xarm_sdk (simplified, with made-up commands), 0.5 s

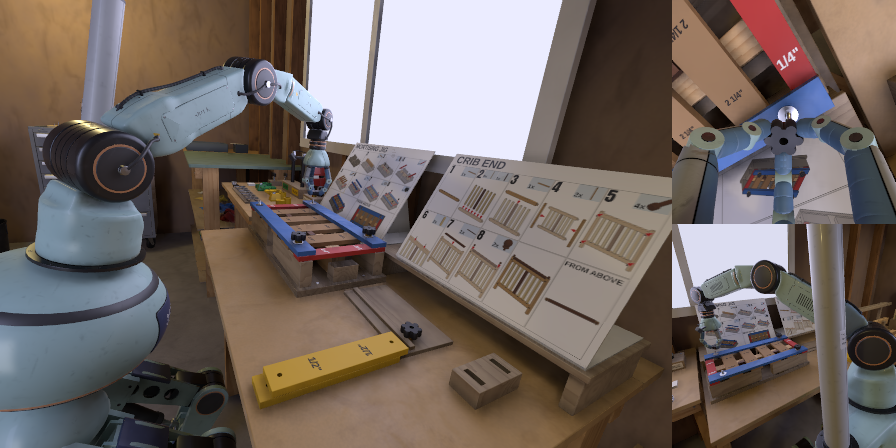R 518 374 139, 0 0 -100, 90 44 -1, 28, tips 0 -22 146, 19 10 145, -19 10 146. Base. Camera 81 -642 340, 45 85 -28, 89 -44 8
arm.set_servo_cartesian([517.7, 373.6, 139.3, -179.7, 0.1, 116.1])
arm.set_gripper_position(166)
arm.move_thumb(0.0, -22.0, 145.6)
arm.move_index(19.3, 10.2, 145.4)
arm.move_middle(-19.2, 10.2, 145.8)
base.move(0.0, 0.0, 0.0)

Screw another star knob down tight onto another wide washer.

arm.set_servo_cartesian([517.7, 380.7, 134.4, -180.0, -0.1, 116.3])
arm.set_gripper_position(77)
arm.move_thumb(0.0, -16.1, 143.3)
arm.move_index(12.0, 5.7, 142.4)
arm.move_middle(-11.7, 5.0, 142.6)
base.move(0.2, 0.0, 0.0)
